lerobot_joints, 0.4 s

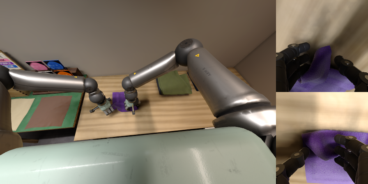R joints 88 3 -122 101 -60 -14 89, 420 9 799, 11 -1 -99, -14 99 -2, 46, tips 0 -33 145, 23 31 146, 0 31 146, -23 31 146. L joints 88 41 -124 118 -57 -23 12, 419 202 801, 11 0 -99, 86 49 10, 46, tips 0 33 145, 23 -31 147, 0 -31 146, -23 -31 146. Torso joints 767. Base. Head -5 58. Camera 124 -5 1479, 53 -5 -85, -9 -100 0
{"right_j1.pos": 88.4, "right_j2.pos": 3.1, "right_j3.pos": -121.6, "right_j4.pos": 101.5, "right_j5.pos": -60.3, "right_j6.pos": -13.7, "right_j7.pos": 89.1, "right_grip.pos": 37, "right_thumb_x.pos": 0.0, "right_thumb_y.pos": -32.7, "right_thumb_z.pos": 144.9, "right_index_x.pos": 23.0, "right_index_y.pos": 31.3, "right_index_z.pos": 146.5, "right_middle_x.pos": 0.0, "right_middle_y.pos": 31.3, "right_middle_z.pos": 146.4, "right_ring_x.pos": -23.0, "right_ring_y.pos": 30.9, "right_ring_z.pos": 146.5, "left_j1.pos": 88.4, "left_j2.pos": 40.6, "left_j3.pos": -123.9, "left_j4.pos": 117.8, "left_j5.pos": -56.9, "left_j6.pos": -23.0, "left_j7.pos": 11.9, "left_grip.pos": 37, "left_thumb_x.pos": 0.0, "left_thumb_y.pos": 32.7, "left_thumb_z.pos": 144.9, "left_index_x.pos": 23.0, "left_index_y.pos": -30.9, "left_index_z.pos": 146.6, "left_middle_x.pos": 0.0, "left_middle_y.pos": -31.1, "left_middle_z.pos": 146.5, "left_ring_x.pos": -23.0, "left_ring_y.pos": -30.9, "left_ring_z.pos": 146.4, "t1.pos": 767.5, "forward.pos": 0.0, "left.pos": 0.0, "turn_left.pos": 0.0, "pan.pos": -5.1, "tilt.pos": 57.9}

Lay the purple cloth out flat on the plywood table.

{"right_j1.pos": 89.6, "right_j2.pos": 3.7, "right_j3.pos": -120.6, "right_j4.pos": 103.0, "right_j5.pos": -61.2, "right_j6.pos": -12.6, "right_j7.pos": 89.4, "right_grip.pos": 37, "right_thumb_x.pos": 0.0, "right_thumb_y.pos": -33.5, "right_thumb_z.pos": 145.3, "right_index_x.pos": 23.0, "right_index_y.pos": 32.0, "right_index_z.pos": 146.8, "right_middle_x.pos": 0.0, "right_middle_y.pos": 32.0, "right_middle_z.pos": 145.9, "right_ring_x.pos": -23.0, "right_ring_y.pos": 31.7, "right_ring_z.pos": 146.5, "left_j1.pos": 90.5, "left_j2.pos": 40.5, "left_j3.pos": -124.6, "left_j4.pos": 119.2, "left_j5.pos": -58.1, "left_j6.pos": -21.2, "left_j7.pos": 13.0, "left_grip.pos": 37, "left_thumb_x.pos": 0.0, "left_thumb_y.pos": 32.9, "left_thumb_z.pos": 145.4, "left_index_x.pos": 23.0, "left_index_y.pos": -31.0, "left_index_z.pos": 146.6, "left_middle_x.pos": 0.0, "left_middle_y.pos": -31.0, "left_middle_z.pos": 146.5, "left_ring_x.pos": -23.0, "left_ring_y.pos": -31.3, "left_ring_z.pos": 146.5, "t1.pos": 767.4, "forward.pos": 0.1, "left.pos": 0.0, "turn_left.pos": 0.0, "pan.pos": -5.0, "tilt.pos": 57.9}
